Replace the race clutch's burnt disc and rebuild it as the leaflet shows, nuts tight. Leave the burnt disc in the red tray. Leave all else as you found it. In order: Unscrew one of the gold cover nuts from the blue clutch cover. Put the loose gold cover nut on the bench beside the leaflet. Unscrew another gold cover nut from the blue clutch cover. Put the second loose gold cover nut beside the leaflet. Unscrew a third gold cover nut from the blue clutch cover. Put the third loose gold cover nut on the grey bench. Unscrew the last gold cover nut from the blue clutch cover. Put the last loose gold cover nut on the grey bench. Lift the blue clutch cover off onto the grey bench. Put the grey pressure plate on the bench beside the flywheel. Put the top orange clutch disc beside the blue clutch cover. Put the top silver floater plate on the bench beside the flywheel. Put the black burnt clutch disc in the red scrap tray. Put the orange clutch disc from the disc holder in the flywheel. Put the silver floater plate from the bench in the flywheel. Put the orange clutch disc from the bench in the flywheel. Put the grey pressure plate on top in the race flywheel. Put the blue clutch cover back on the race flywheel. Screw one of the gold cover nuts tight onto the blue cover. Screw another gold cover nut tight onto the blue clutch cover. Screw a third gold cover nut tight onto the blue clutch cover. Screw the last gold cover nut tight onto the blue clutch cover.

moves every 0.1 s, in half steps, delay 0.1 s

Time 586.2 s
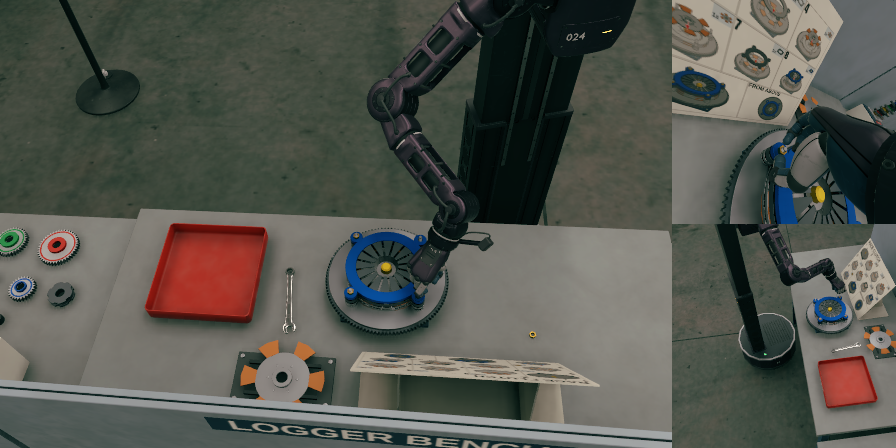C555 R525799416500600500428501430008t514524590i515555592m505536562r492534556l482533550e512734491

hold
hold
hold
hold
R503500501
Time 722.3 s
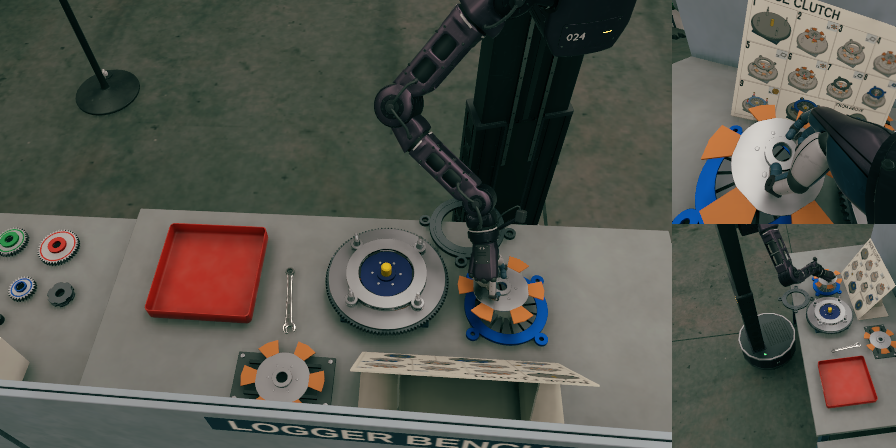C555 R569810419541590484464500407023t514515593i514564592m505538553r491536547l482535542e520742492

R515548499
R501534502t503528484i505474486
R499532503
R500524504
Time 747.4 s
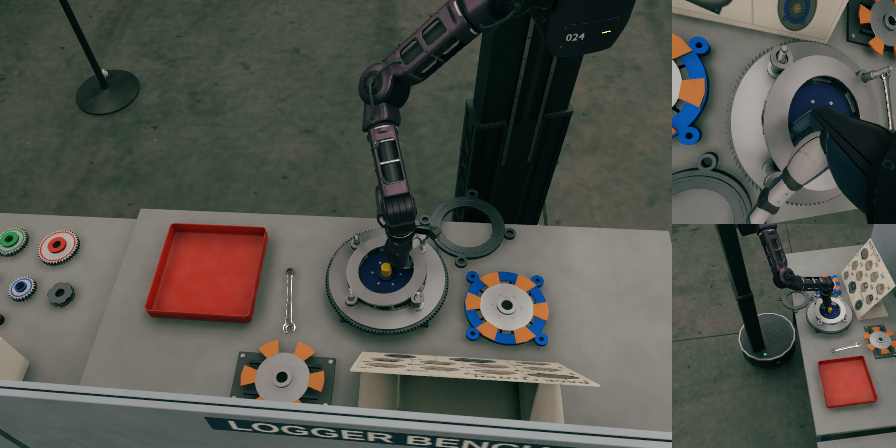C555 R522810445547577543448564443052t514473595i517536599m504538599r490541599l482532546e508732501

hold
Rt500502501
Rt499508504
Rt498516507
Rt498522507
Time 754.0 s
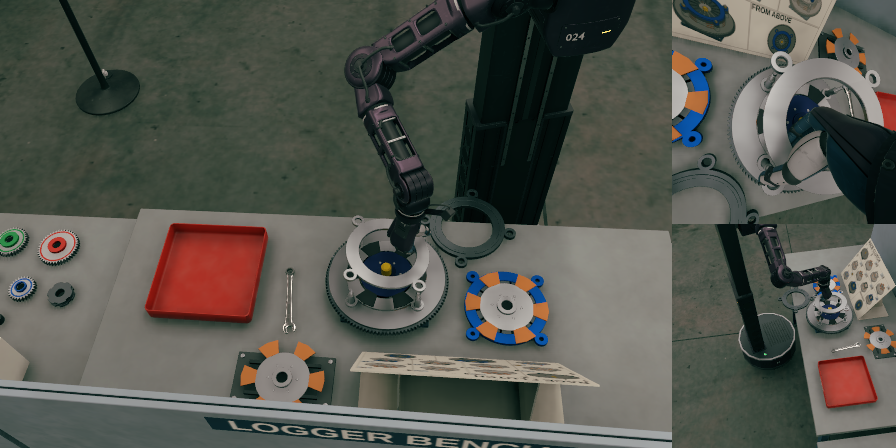C555 R523798444535586536440551438020t516507606i516541601m504537599r490538596l482532546e501723504

Rt494514499m499504501r501505504
Rt491513498m499504501r502506504
Rt495511499m499500498r502499500
R503494501t501509499m501495496r500491495
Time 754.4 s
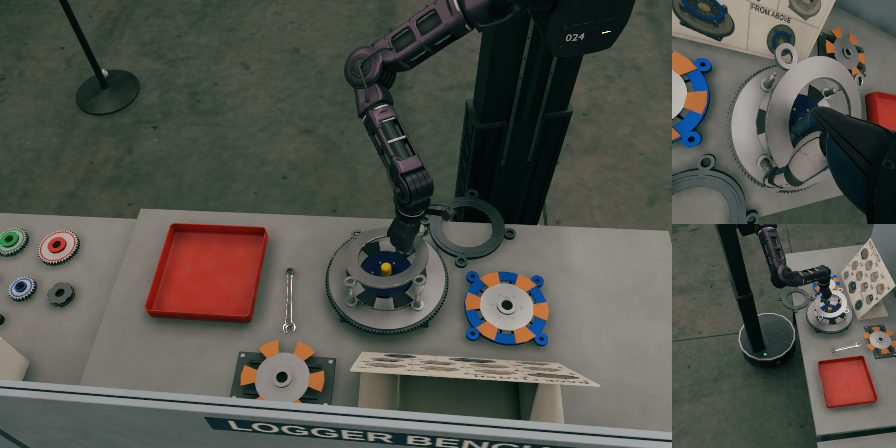C555 R522798445535586536440550438022t507508605i516542602m503543601r491548602l482532546e501723504

Rt509507500m501491493r499488493
hold
Rm500495498
Rt512510500i500495497m499495499
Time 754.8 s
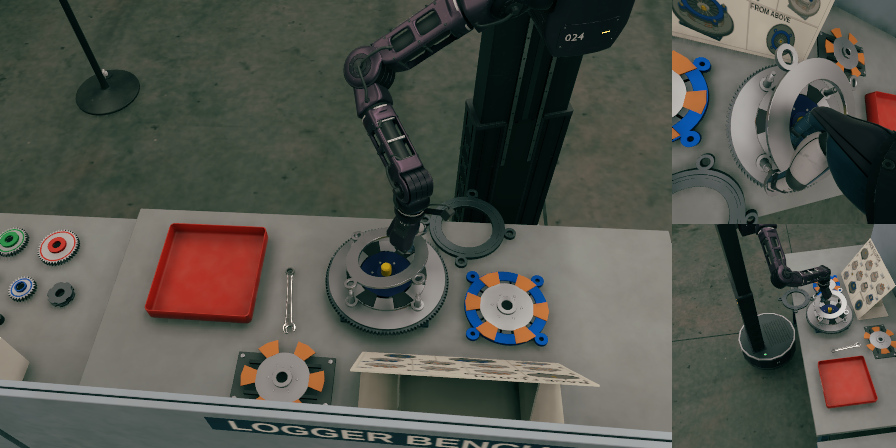C555 R522798445535586536440550438022t506505604i516539601m505541599r490545601l482532546e501723504

Rt514510500i500495497m499494499r501492495
Rt516509500m500492497
R502496499501502508500t517509500i501494497m499492496e498494488
R502496499504502509500t513510500m500493494
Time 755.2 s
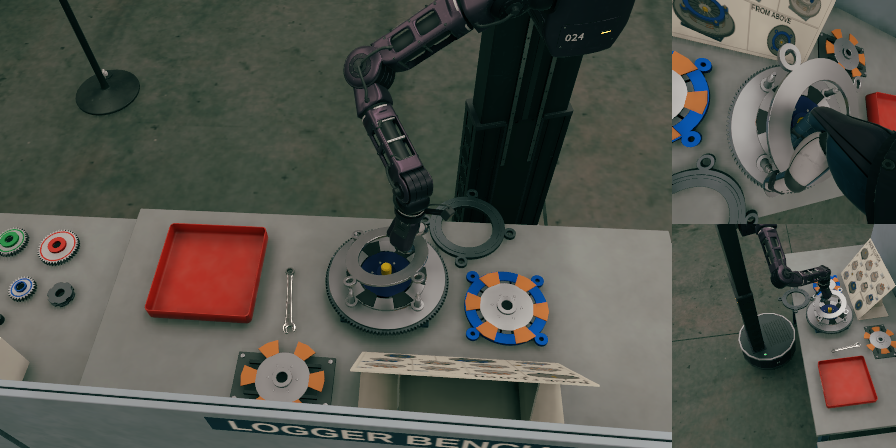C555 R522798444535586536440550438022t510504604i515538600m505539601r489544601l482532546e501723504

R502502499508500505500t499502500i501496498m500501499e498492479
R502502499508500503500t491500500m499506502
R501500497508500505500t490500499m499511504r501495496e500494478
R501496497507500508500i500499500m500507503
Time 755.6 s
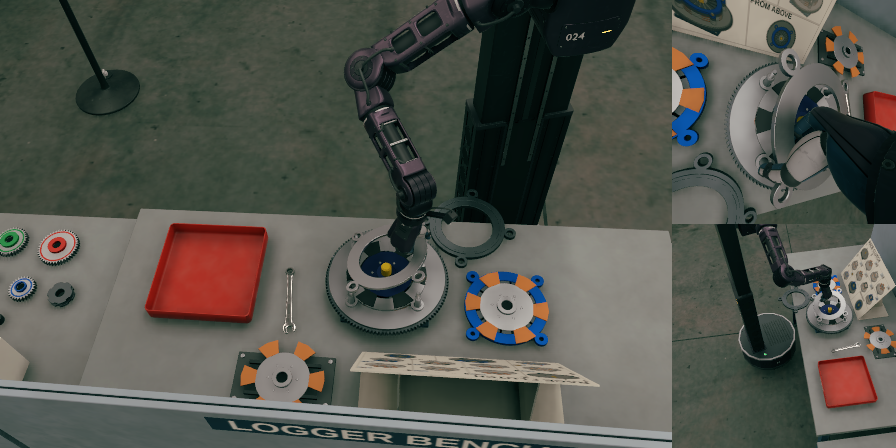C555 R522798444532586540438551440010t517512604i517533598m504537598r490540598l482532546e501722500

R501496497507500508500t497500500m500502501e500494478
R504496499507500506500t498500500i500499500m500497499r501496497
R506494500507500506500i500497498m500497499r501497498e498492479
R509492501507500506500
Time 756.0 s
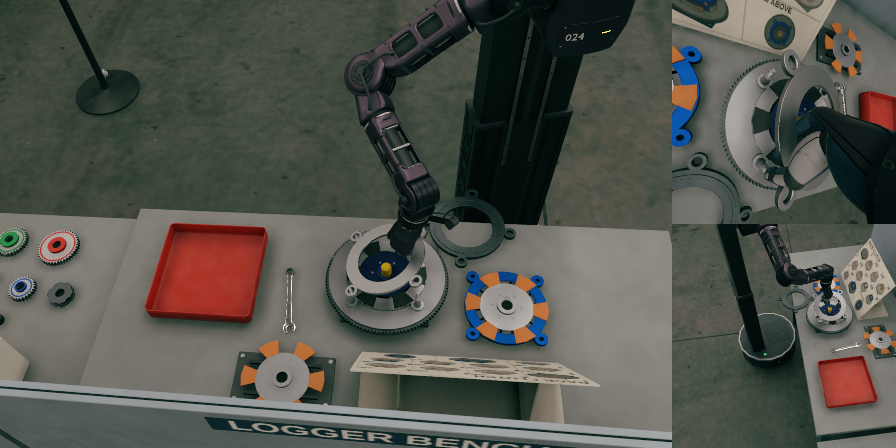C555 R522798444529585544436551443013t512513604i517535599m504541600r490539597l482532546e501722497

R508490503507500506500i500496498r500498499e497490482
R508490503504500505500i500497499r500498499e499490485
Rr500498499e499492492
R508494503501498502500
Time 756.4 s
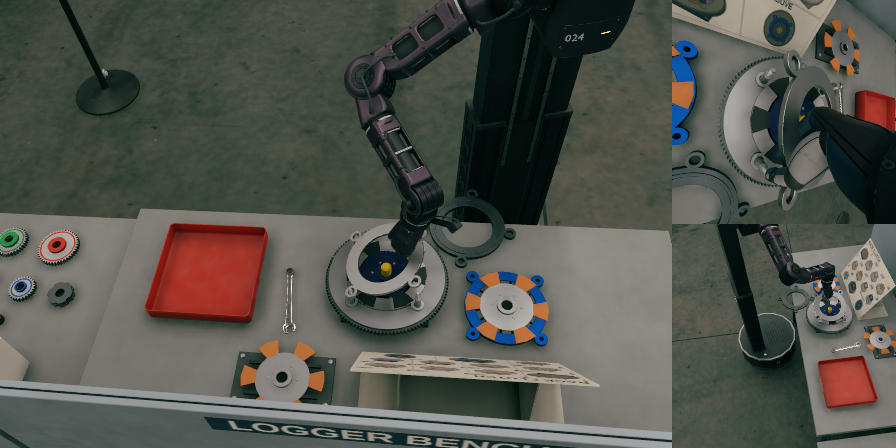C555 R522798444527584547434551445012t511513604i516535599m504539599r490540597l482532546e501721494

Ri499494496r500498499
Ri498494496r500499499
R510494505
R505498502i500497498r501497498
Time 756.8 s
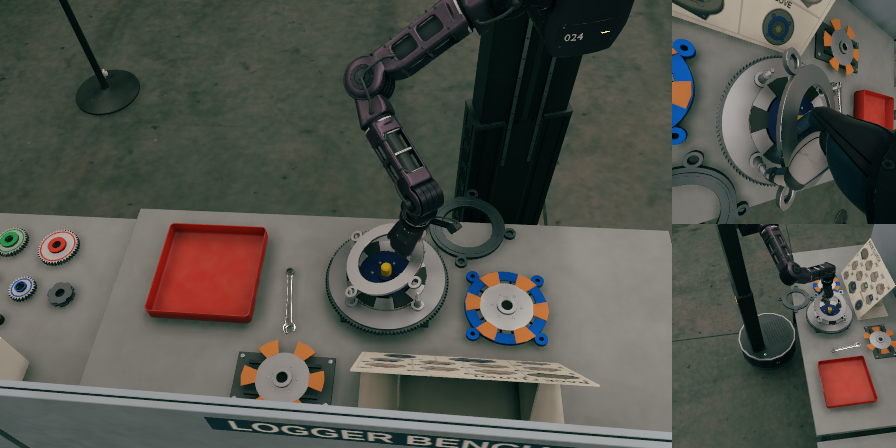C555 R522797443526584547434551446011t511513604i517534597m504539599r489541598l482532546e501720494

R503500501i500497499e497494497
Re496494495
Ri500498499r501496497
Rr501496496
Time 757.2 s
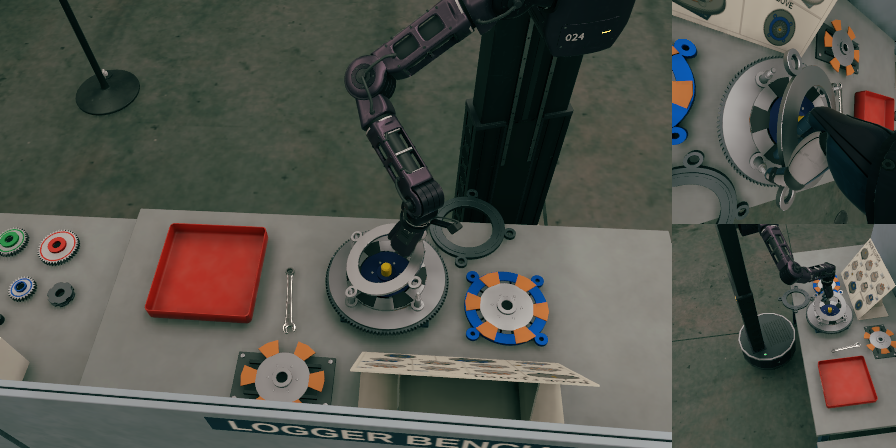C555 R522798443526584548434551445011t511513604i516533598m504539599r490541598l482532546e501720493

hold
hold
Rt501495501i500498499
Rt501485501r500498498
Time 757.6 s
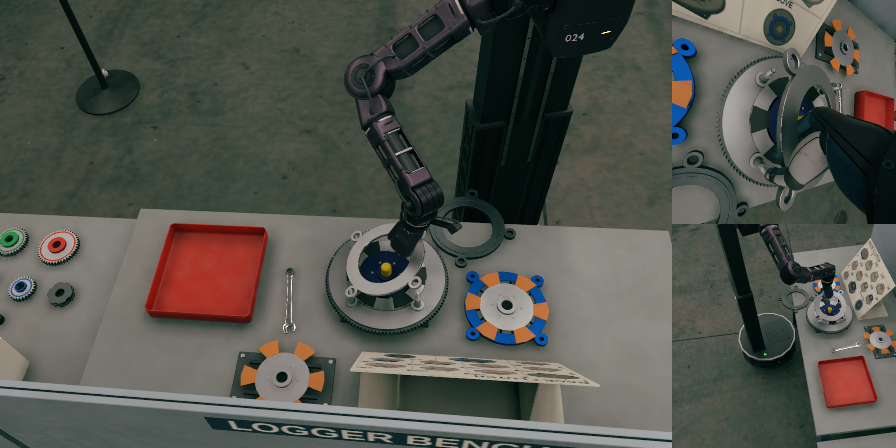C555 R521798443526584547434551445011t511513604i517533597m504539599r490540596l482532546e501720493

Rt502481500
Rt502479498i500498500
Rt501481495i500499500
Rt500485495i500498499
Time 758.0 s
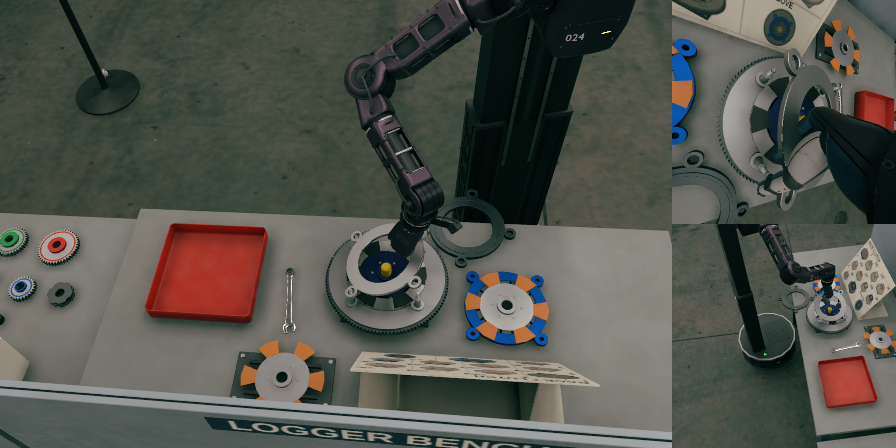C555 R521798443526584547434551445032t513491604i516533598m504539599r489540596l482532546e501720493

Ri500497498
hold
Rt500498499i500496498
hold
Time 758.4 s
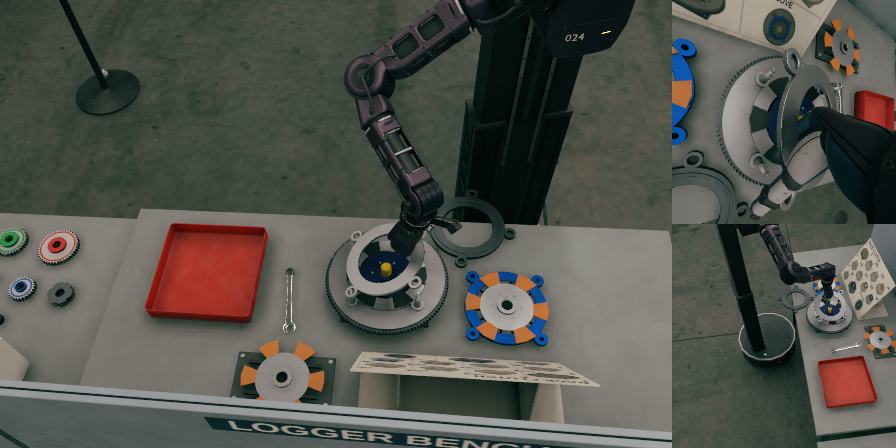C555 R521798443526584547434551445043t513480600i517533598m504539599r489540596l482532546e501720493

hold
R503500501499500496500i500498499
R503504501497502493500r500498498e496488500
R501504504498502488500
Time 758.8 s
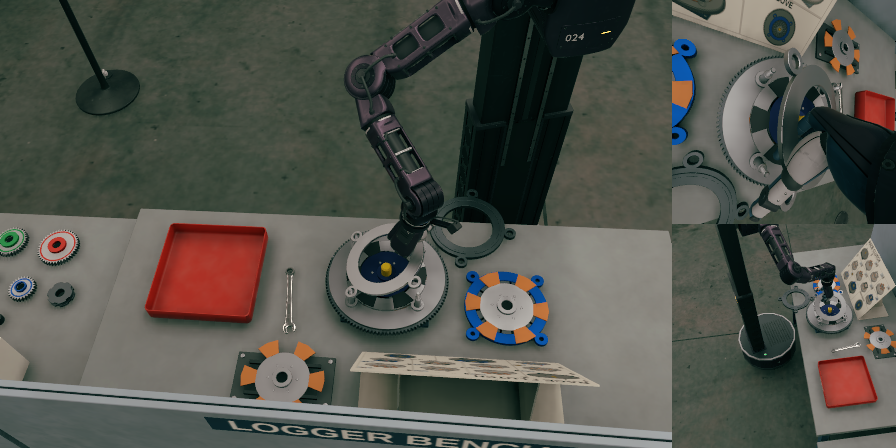C555 R521798443527584547435552445044t513479599i517532597m504539599r489540596l482532546e501720493

R501502504498502488500r500499499
R501504504497502486500
R501504502495504487500
R501502502495504487500
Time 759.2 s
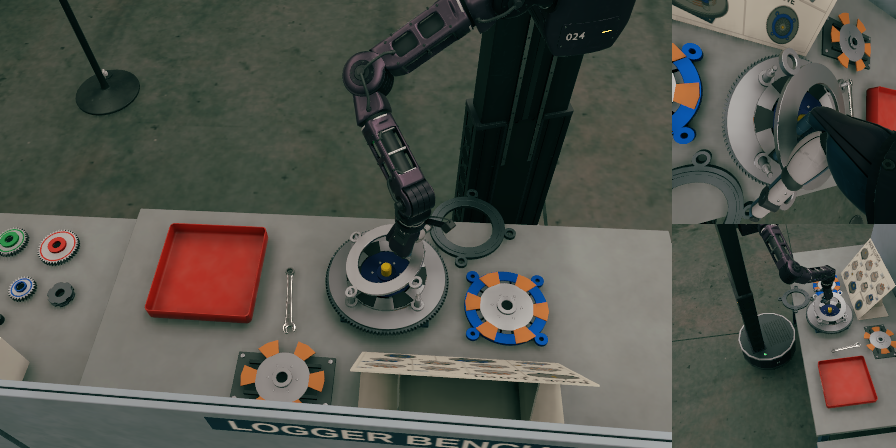C555 R522800444536582545439557445044t513479599i517532597m504539599r489540596l482532546e500718494

R501502502495502487500
R501502504495502487500i500497498
R500502504495502487500
R500502504495504487500i500501500r502493496
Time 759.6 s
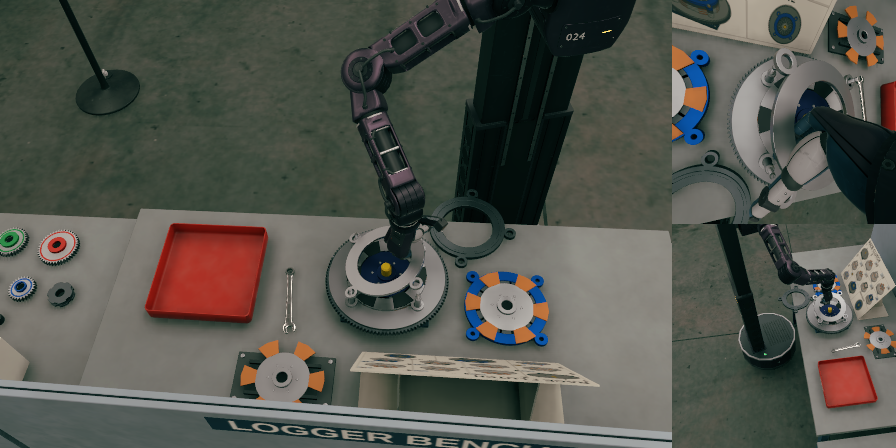C555 R522801444543580542443561445044t513479599i517532597m504539599r489539595l482532546e499717495

R500504504495504487500
R501504504495504487500
R500504504495502487500i500498499
R500504504497502486500r500496498
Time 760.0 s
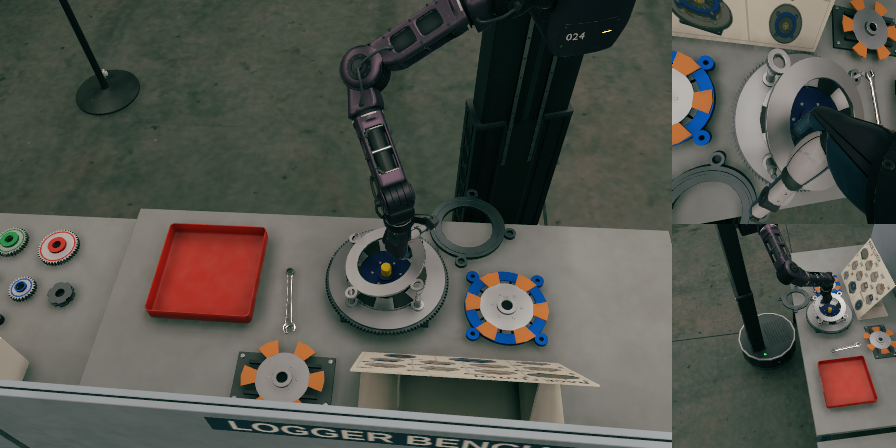C555 R522802444551576539447564444045t513479599i517534598m504539599r492536594l482532546e499717497

R498504505497502486500r500497498
R499502503496502491500
Rr501498498
hold
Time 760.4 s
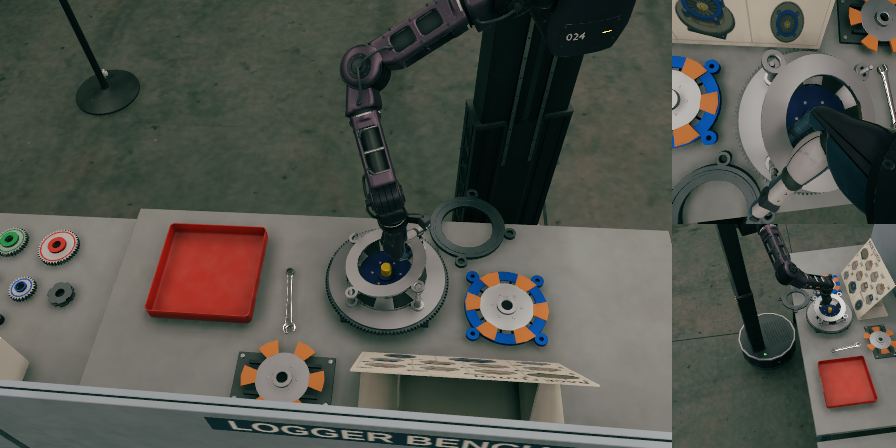C555 R522803445559572536453567443044t513479599i517534598m504539599r491535594l482532546e499717499

R501496502
hold
R501498502
R500500504497498499500r499499499
R498500507497496497500
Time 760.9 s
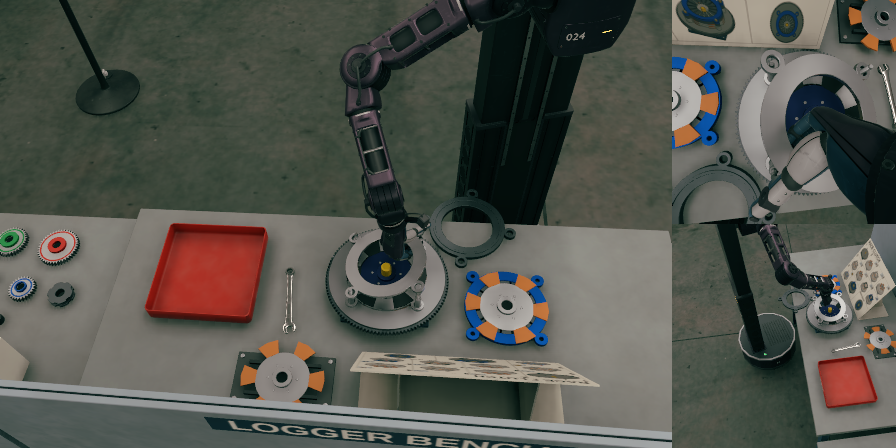C555 R522803445559572536453567443045t513479599i517534598m504539599r492535594l482532546e499717499

R495500508495496498500r499500499
R495498508495496498500i500498499r499500500
R495498508495498498500
R497496508497498497500i500498499
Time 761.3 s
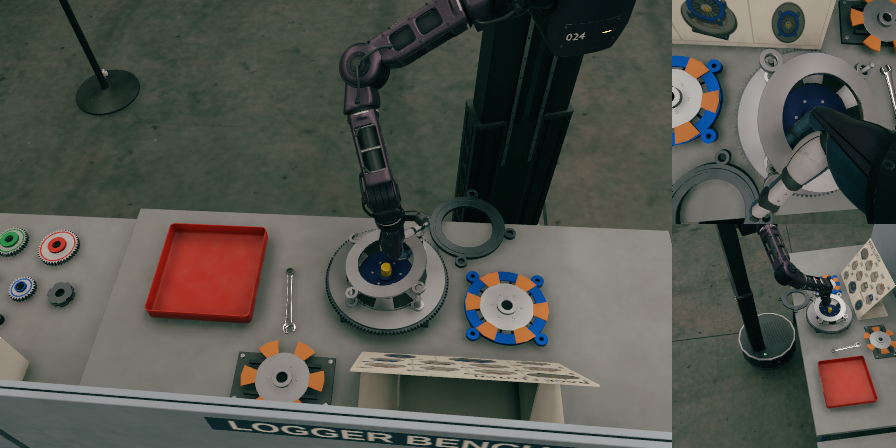C555 R521804446559572536455566440045t513479599i517535598m504539599r490537594l482532546e498717500

Rr501500500
hold
R504496500
hold
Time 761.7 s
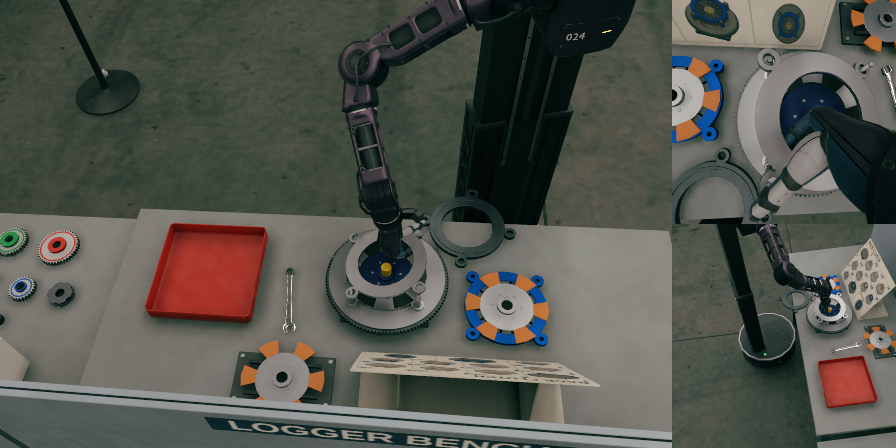C555 R520803446560572535457566439046t513479599i516536599m504539599r490537595l482532546e498716500

Rr500500499
hold
hold
R504494500497500503500r500499500
R504492500
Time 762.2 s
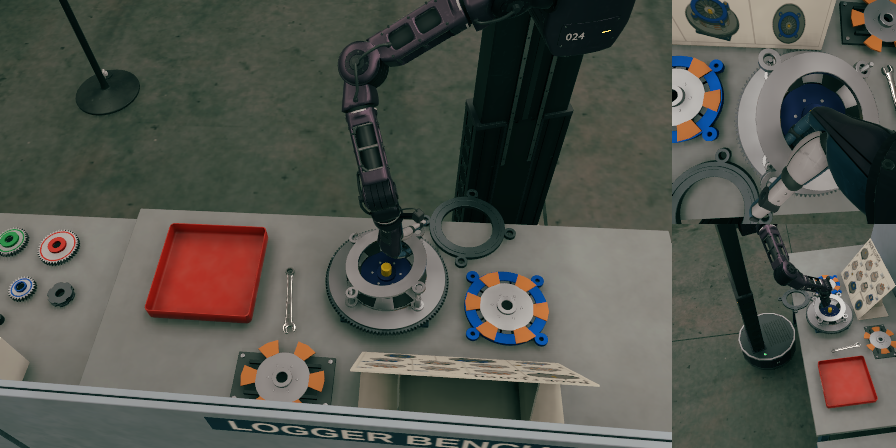C555 R521803446560572535457566439046t513479599i516536599m504539599r490538595l482532546e498716500

R503492501497500503500
hold
hold
Rr500500499
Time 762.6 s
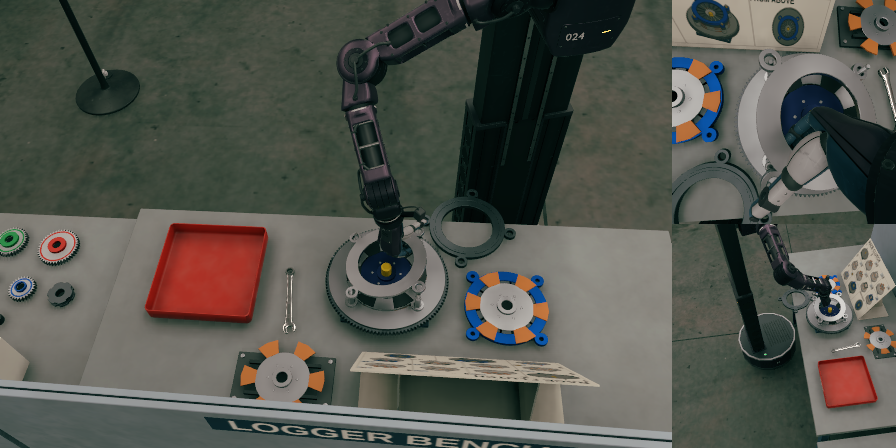C555 R521803446559573534456565438046t513479599i516536599m504539599r490538595l482532546e497715501

hold
Rt499506503
Rt499515506
Rt498520505r500499500
Rt499521504
Rt499516501
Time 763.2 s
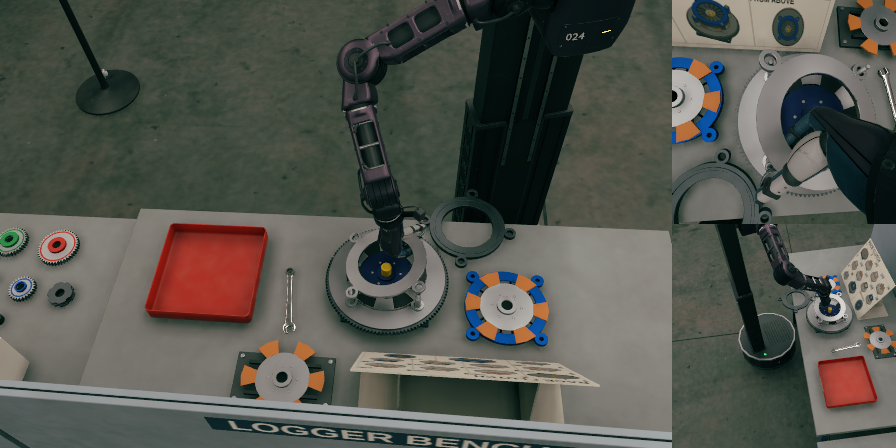C555 R521803446559573534456565438028t512498605i516537600m504539599r490539595l482532546e497715501

Rt500517500
Rt501522497r500499499
R502496499t502526496r500499499
Rt503530493m500499500
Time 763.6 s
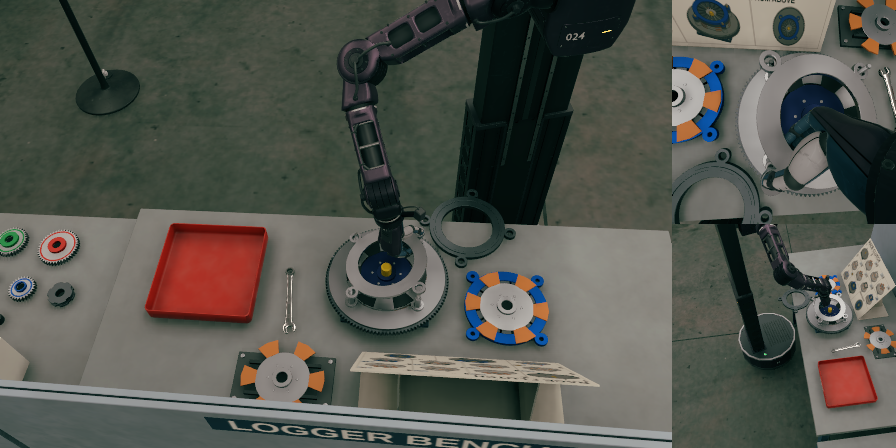C555 R521803447559573534456565438020t511508604i516540601m504540600r489540597l482532546e497715501

Rt506529493i501491495m501498499r501498499
Rt506523496i501491496m501496498r501498499
hold
hold
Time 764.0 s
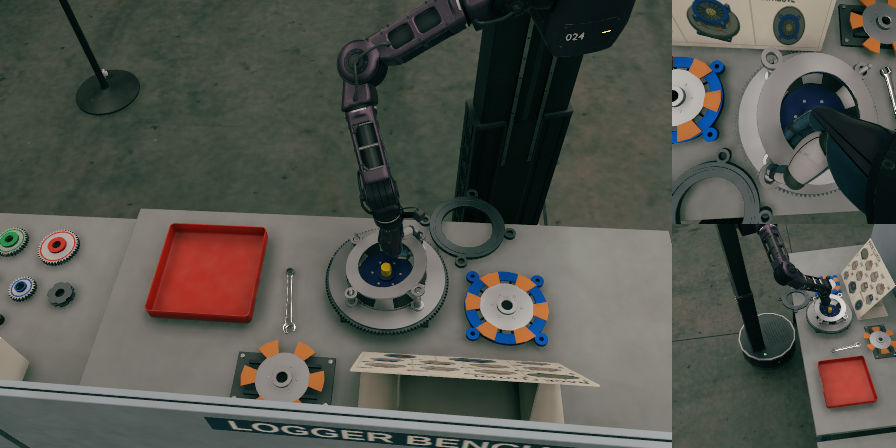C555 R521803446560572535456565438014t513517603i518545603m505542602r488544599l482532546e497716501

R503494501498500507500t500496501m499496497
R503494501498500511500t500498501m499493494
R503492501499502513500t500500501m499491493
R504494500499502515500t501504501m500490492
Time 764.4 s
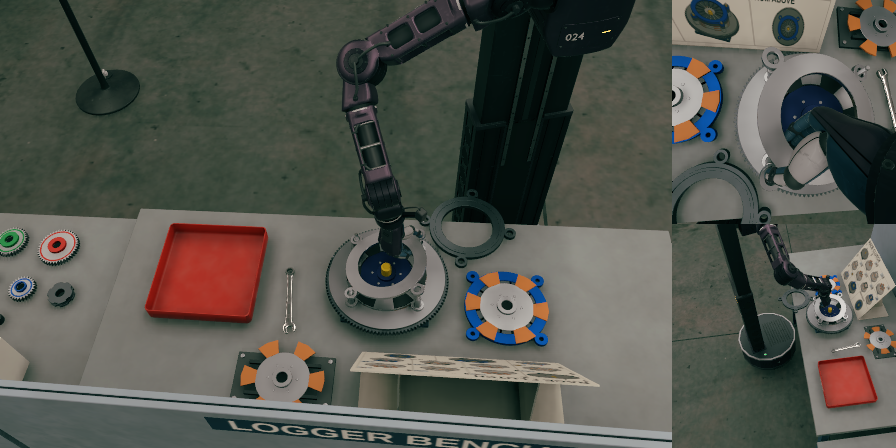C555 R521803446557574535454564438019t511511604i517543603m505541600r488543598l482532546e497715500

R505494502501502515500t503508501i499492496m500490492r501496497
R505494502501502513500t506510502m500489491
R504492500500502511500
R502494499498500507500
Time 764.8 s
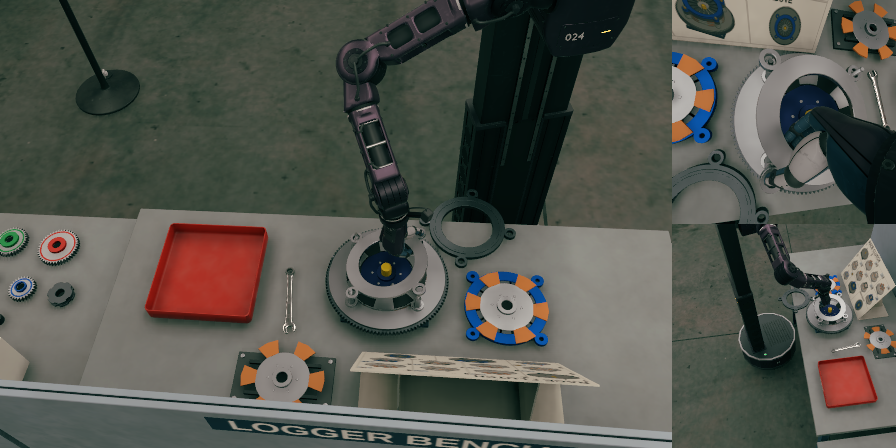C555 R521802446552578535449561440020t511508606i516543602m504540600r488542598l482532546e497715500

hold
hold
Rt502511500r501496497
R500494500498500505500r502495496
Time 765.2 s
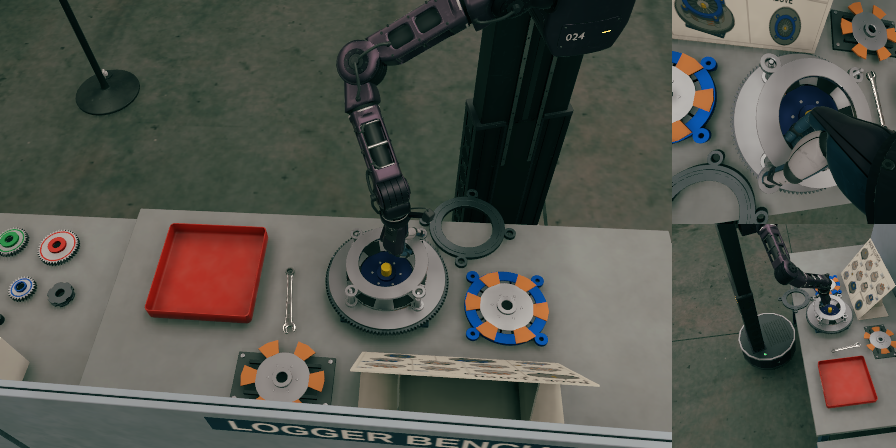C555 R521802446552578535449561440020t512508606i516543602m504539600r488541597l482532546e497715500

R502492499497500508500r502494495
R501490497497500510500
R501490497497502510500t501512500
R499490498497502510500r502496497
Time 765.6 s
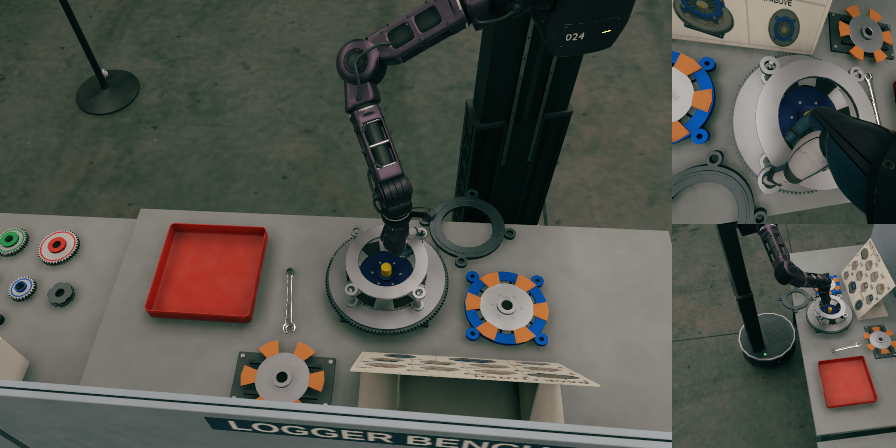C555 R521802446550579535447560440020t512508606i516543602m504538600r488540596l482532546e497715500

R499490498495500510500
R501488497495500510500
R502488499
R502484499497500508500
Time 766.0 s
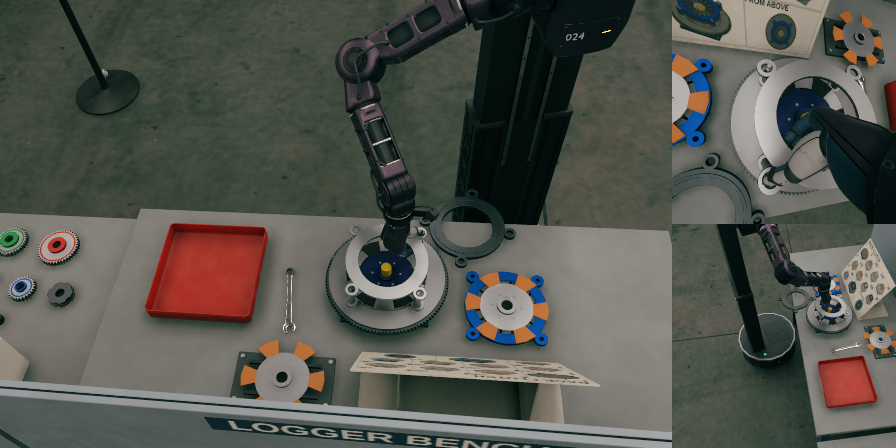C555 R521801446547582534445557439020t512508606i516543602m504538599r488539595l482532546e497714499

R500482500497500508500
R499482498
R502482499
R502480499498500505500
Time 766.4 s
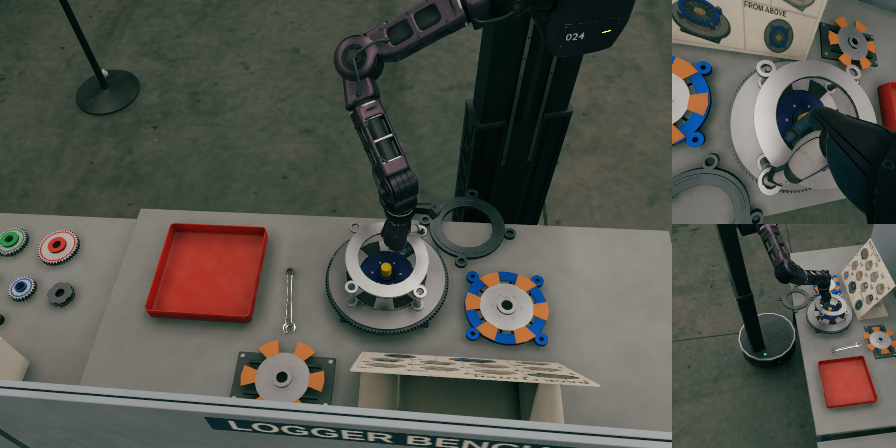C555 R520799445545583534443556439020t511508606i516543602m504538599r488539595l482532546e496712499

R502478499
R500480500
hold
R501492502497500503500
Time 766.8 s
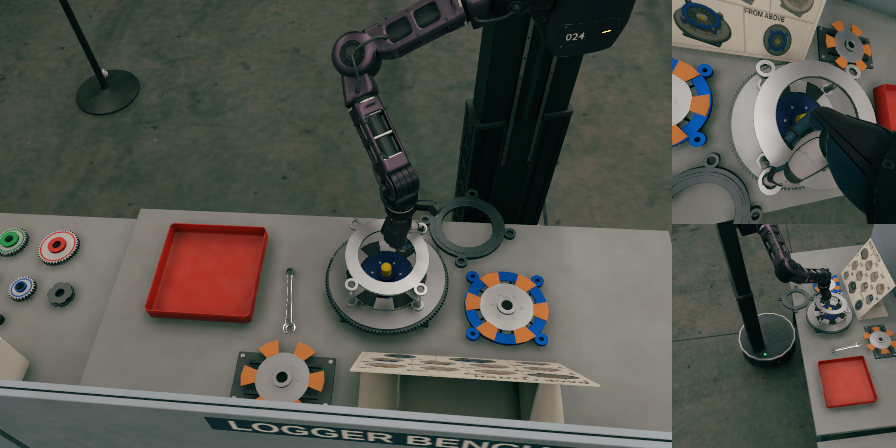C555 R520796445544583534443555439021t511508606i516543602m504538599r488539595l482532546e495709499

R502494499
R502494499
hold
hold
R517492517489500500500
